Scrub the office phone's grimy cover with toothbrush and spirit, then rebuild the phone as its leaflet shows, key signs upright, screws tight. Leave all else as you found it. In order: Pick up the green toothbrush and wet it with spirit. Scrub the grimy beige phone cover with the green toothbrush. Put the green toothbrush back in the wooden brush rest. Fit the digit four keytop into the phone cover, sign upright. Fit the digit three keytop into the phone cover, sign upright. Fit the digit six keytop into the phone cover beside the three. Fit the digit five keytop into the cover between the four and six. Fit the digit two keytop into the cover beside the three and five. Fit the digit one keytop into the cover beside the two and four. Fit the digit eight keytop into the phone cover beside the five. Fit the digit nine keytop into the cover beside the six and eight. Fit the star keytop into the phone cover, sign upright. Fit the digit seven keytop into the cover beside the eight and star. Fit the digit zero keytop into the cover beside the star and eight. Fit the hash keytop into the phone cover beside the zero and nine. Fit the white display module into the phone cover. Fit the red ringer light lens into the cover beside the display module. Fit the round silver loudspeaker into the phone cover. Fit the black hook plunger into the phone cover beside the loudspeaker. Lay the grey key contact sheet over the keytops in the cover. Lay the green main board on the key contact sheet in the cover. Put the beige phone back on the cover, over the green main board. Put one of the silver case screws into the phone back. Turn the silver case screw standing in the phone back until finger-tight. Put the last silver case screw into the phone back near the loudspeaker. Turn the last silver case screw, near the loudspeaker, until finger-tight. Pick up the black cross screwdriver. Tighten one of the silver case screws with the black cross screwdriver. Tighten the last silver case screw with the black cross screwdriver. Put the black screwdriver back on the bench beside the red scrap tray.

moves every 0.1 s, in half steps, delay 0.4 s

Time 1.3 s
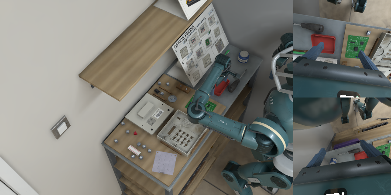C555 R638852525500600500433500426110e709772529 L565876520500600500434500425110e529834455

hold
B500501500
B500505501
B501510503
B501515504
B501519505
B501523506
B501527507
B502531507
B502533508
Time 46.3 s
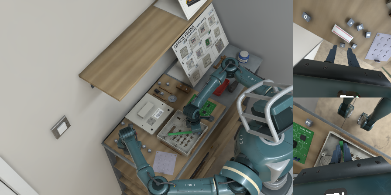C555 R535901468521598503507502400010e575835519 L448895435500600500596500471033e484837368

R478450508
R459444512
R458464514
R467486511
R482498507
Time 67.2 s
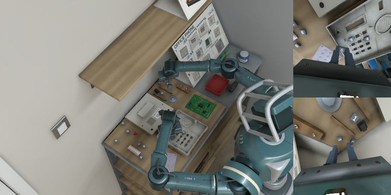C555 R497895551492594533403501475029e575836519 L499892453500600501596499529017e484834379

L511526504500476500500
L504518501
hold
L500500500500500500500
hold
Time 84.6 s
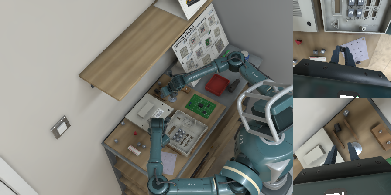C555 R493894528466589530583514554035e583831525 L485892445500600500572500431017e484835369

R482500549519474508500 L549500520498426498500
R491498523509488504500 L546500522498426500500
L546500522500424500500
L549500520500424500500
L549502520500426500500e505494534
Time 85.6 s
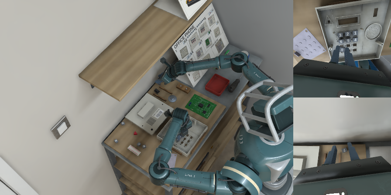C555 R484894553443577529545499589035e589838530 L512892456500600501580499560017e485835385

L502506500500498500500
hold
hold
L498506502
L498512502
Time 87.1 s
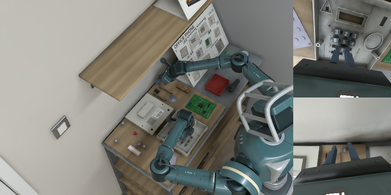C555 R484894553443577529545499589035e589838529 L516901459501600501560499580017e486839390

L500500500500500500507
hold
hold
L500498500
L498484500
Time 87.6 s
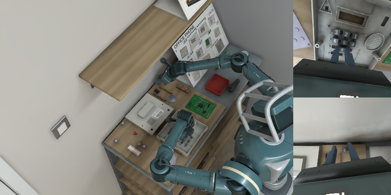C555 R484894553443577529545499589035e589838529 L516902459501600501560499580022e486839390

L492468498500502500500
L475460495500508500500
L451460490500514500508
L423476486500522500500
L402492481500530502500
L392500479500534502500
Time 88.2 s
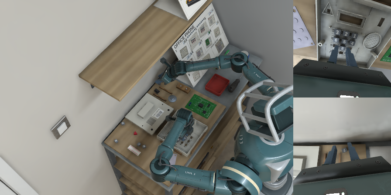C555 R484894553443577529545499589035e589838529 L515897458501600501561499579024e486838389

L390502477500534502500
L390502477500534502500
L392500479500534502500
L404500482500530502500
L422504484500526502500
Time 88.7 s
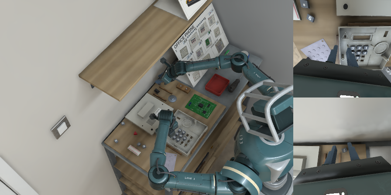C555 R484894553443577529545499589035e589838529 L491893454500600500579500562031e484835380

L449510489500518502500
L472516496500510502500
L490512500
L498504500
hold
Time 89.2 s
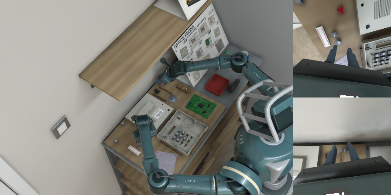C555 R484894553443577529545499589035e589838529 L467893449500600500592500539032e484836376

hold
L500514500502502498500
L502526500502504498500
L502528498
L502522500
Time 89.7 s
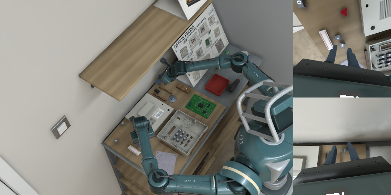C555 R484894553443577529545499589035e589838529 L463896448499600500594501535032e484837376

L500514500
L498508500
hold
L500502500500500500482
hold
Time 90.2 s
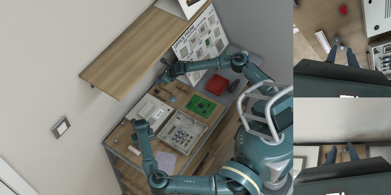C555 R484894553443577529545499589035e589838529 L463901448500600501594500534032e484840376

hold
hold
L500500500500500500494
hold
L500496500
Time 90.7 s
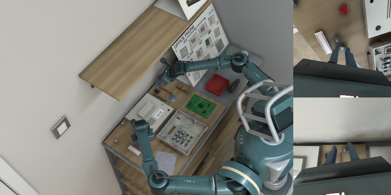C555 R484894553443577529545499589035e589838529 L463902448500600501594500534017e484840376

L502478500500502500500
L504458501500508500500
L516444501500524500500
L530444502498544500500
L542464505498562500500
L548488506500572498500e500488500
L550498506500574498500
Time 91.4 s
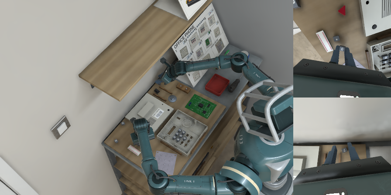C555 R484894553443577529545499589035e589838529 L463899448500600501595500532017e484838376

L550500506500576500500
L552500507500576500500
L550500504498574500500
L550500504498576500500
L550500506500576498500
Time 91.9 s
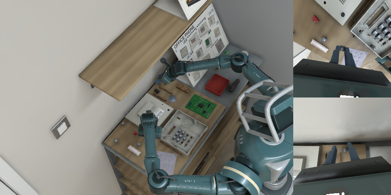C555 R484894553443577529545499589035e589838529 L475889449500600500597500474017e484834375

L550502506500576498500
L550502506500576500500
L550500504500574500500
L550498504498574500500e501492513
Re500494500 L550500506498576500500
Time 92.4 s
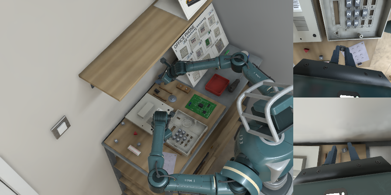C555 R484894553443577529545499589035e589838529 L489889451500600500554500416017e484835376

L550502506500576498500
L548514506500572498500
R500502500 L542528505500562500500
L528534504500540500500
L512530502500520500500
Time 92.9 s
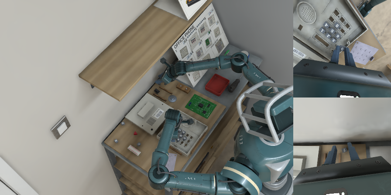C555 R484895553443577530545499589035e589838529 L503890452499600499485499401017e484834380

L504518501
hold
L500502500500500500500
L500500498
hold
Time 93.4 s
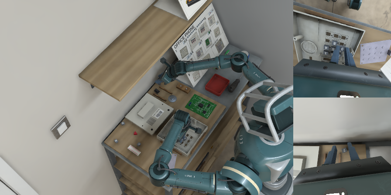C555 R484894553443577529545499589035e589837529 L512896454499600499441499419017e485837384

L500506500
L500512502500502500500
L500516502
L500514502
L500510500
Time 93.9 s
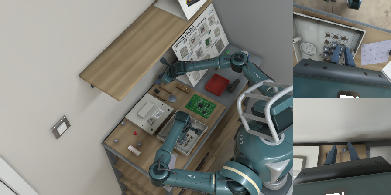C555 R484894553443577529545499589035e589837529 L512897454499600499441499420017e485838384

L500506500
L500504500
L500504500
hold
hold
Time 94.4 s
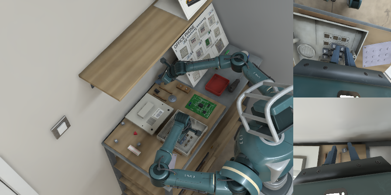C555 R484894553443577529545499589035e589837529 L512900454499600499440499420017e485839385

hold
L500500500500500500510
L500500500500500500507
hold
hold
L500498500
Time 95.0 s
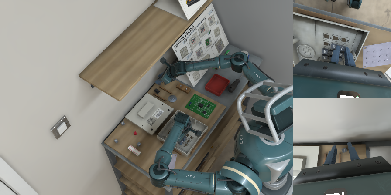C555 R484894553443577529545499589035e589837529 L512901454499600499440499420017e485840385

L498480500500496500500
L496464499500490500500
L488462500500472500500
L480470500500452500505
L471484500500436500500
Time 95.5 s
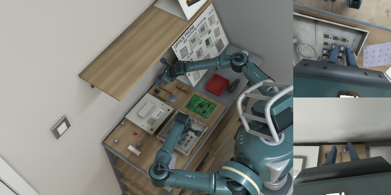C555 R484894553443577529545499589035e589837529 L512901454499600499440499420024e485840385

L469496500500428500500
L469500500500426500500
L467502499500426500500
L468502497500424500500
L467500499500424500500
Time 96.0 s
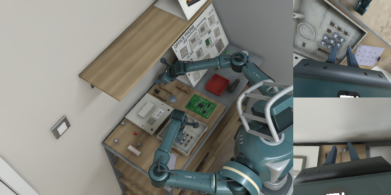C555 R484894553443577529545499589035e589837529 L507893454500600500478499403029e485836383

L469500500500426502500e499496494
L471500500500432502500e499494494
L482500500500458500500e499496494
L494500499500484500500
hold
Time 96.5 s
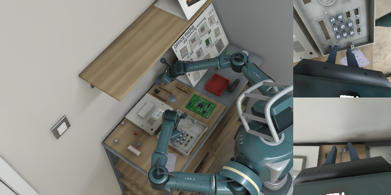C555 R484894553443577529545499589035e589837529 L498893454500600500547499412029e484837380

hold
L486500499500470500500
L473500501500438500500
L469500500500426500500
L467500499500424500500
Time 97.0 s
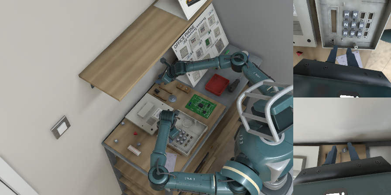C555 R484894553443577530545499589035e589837529 L495893453500600500569500427029e484836379

L467500499500424500500
L469502500500426500500
L469500500500426500500
L467500499500424500500
Re500500502 L467500499500426502500e500494500
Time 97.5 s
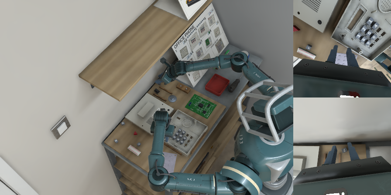C555 R484894553443577529545499589035e589837529 L487893453500600500598500478029e484836379

L469500500500426502500e500492498
L469498500500426500500
L467500499500426500500
L467500499500424500500
L469500500500424500500
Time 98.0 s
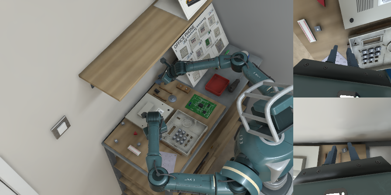C555 R484894553443577529545499589035e589837529 L479893453500600500588500548029e484836378

L469500500500426502500
L469500500500426502500
L467500499500426500500
L467500499500426500500
L469502500500426500500
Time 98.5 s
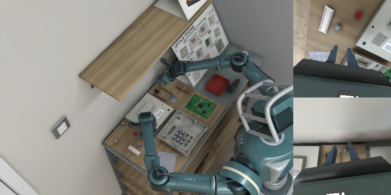C555 R484894553443577529545499589035e589837529 L470893453501600501535499594029e484836379

L469502500500426500500
L469500500500428500500
L472502498500434500500
L480510498500452500500
L490516500500474500500
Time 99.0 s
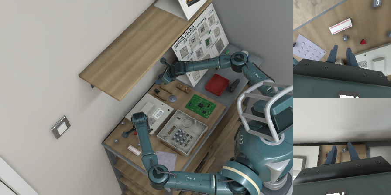C555 R484894553443577530545499589035e589837529 L461893453500600501465499594029e484837381

L496512501500490502500
hold
L500500500500500500500
hold
L500502500
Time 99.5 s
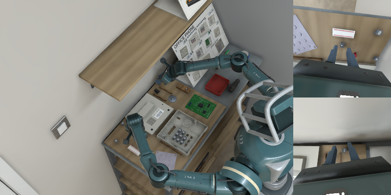C555 R484894553443577529545499589035e589837529 L456895453500600501428500569029e485838383

L500514500
L500526498500502498500
L500528498
L500522500
L500514500
L500508500
L500504500
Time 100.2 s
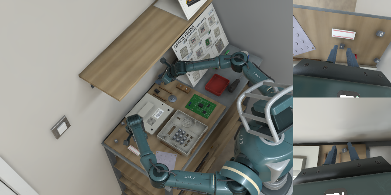C555 R484894553443577529545499589035e589837529 L456899453500600501428500569029e485839383

L500502500500500500481
hold
hold
hold
L500496500
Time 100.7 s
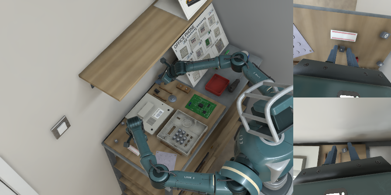C555 R484894553443577529545499589035e589837529 L456902452501600501428500569029e485841383

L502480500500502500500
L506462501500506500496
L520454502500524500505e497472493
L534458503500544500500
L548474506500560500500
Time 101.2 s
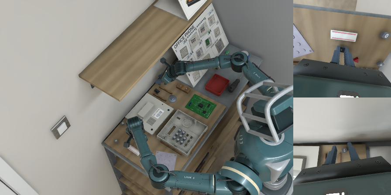C555 R484894553443577529545499589035e589837529 L456902452501600501428500569014e485841383

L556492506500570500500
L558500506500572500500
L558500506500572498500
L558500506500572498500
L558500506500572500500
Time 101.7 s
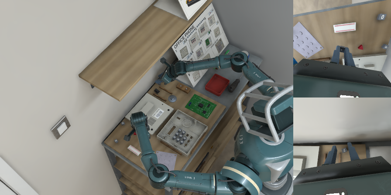C555 R484894553443577530545499589035e589837529 L463892453500600501452500588014e484836381

L558500506500572500500
L558500506502572500500
L558500508502572498500
L556500508500572498500
L558500506500572500500e502494511
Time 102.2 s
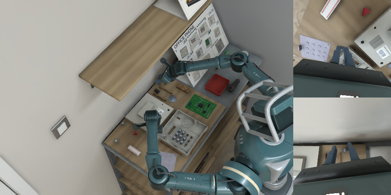C555 R484894553443577529545499589035e589837529 L479892455500600500520500598014e484836380

L558500506500574500500e503492517
L558500506500574500500
L558500506500572500500
L558500506502572498500
L558500506502572498500
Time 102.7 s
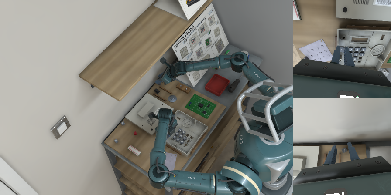C555 R484894553443577529545499589035e589837529 L495892457501600501578499562014e484836382

L558500506500572500500
L556500506500572500500
L554506505500568500500
L550514506500560500500
L532522505500540498500
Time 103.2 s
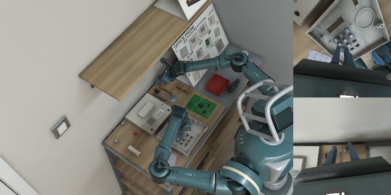C555 R484894553443577530545499589035e589837529 L511892458501600501600499497014e485836387

L516526501500522498500
L506516499
hold
hold
hold
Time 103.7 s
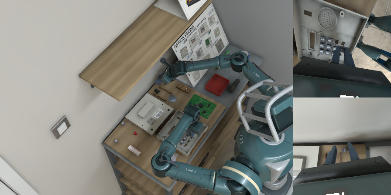C555 R484894553443577529545499589035e589837529 L524895460501600500582499443014e487838394

L499506504
L499512506
L499514504
R500502500 L500512500
R502514500500498500500 L500510500
R504528503 L500506500
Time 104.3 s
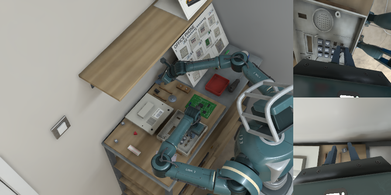C555 R484894553443577529545499589035e589837529 L525898460501600500580499440014e488839395

R504532503 L500506500
R502526500 L500506500
R500516500 L500506500
R500508500 L500506500
R500504500
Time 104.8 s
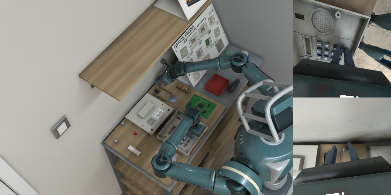C555 R484896553443577529545499590035e589839529 L525901460501600500580499440014e488841395

R500502500500500500479 L500502500502500500510
L500500500502500500507
hold
hold
R500498500500500500494
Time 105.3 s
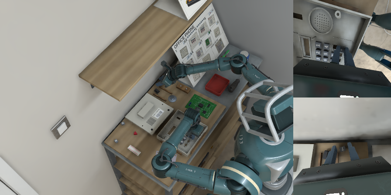C555 R485902554443577529544499590035e589841529 L525902460501600500580499440014e488842395

hold
R500496500 L500498500
R500482500 L496482499
R501464494496504501500 L490466500500496502500
R508456479484518499500 L467466499503486505500
